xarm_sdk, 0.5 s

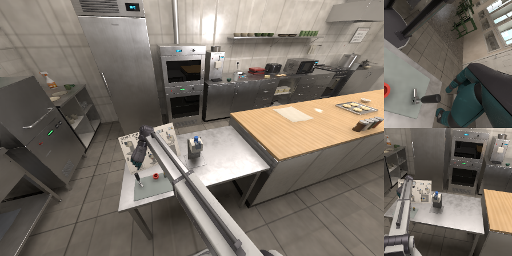R 557 529 188, -1 34 -94, -100 -3 0, 18, tips 15 22 122, 15 73 123, 6 37 86, -9 31 78, -18 32 71. Base. Camera 41 176 876, 80 2 -59, 3 -100 0
arm.set_servo_cartesian([557.4, 529.1, 187.5, -179.8, 19.8, -88.3])
arm.set_gripper_position(163)
arm.move_thumb(14.9, 21.9, 121.8)
arm.move_index(15.3, 72.9, 122.8)
arm.move_middle(6.4, 36.6, 86.5)
arm.move_ring(-8.6, 31.4, 78.4)
arm.move_little(-18.1, 31.9, 70.6)
base.move(0.0, 0.0, 0.0)

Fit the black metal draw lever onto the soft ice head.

arm.set_servo_cartesian([529.5, 555.2, 158.2, -180.1, 19.8, -83.6])
arm.set_gripper_position(162)
arm.move_thumb(15.0, 21.8, 121.7)
arm.move_index(15.1, 73.1, 122.8)
arm.move_middle(6.4, 36.7, 86.5)
arm.move_ring(-8.8, 31.2, 77.3)
arm.move_little(-17.2, 32.2, 70.4)
base.move(0.0, -0.1, 0.0)
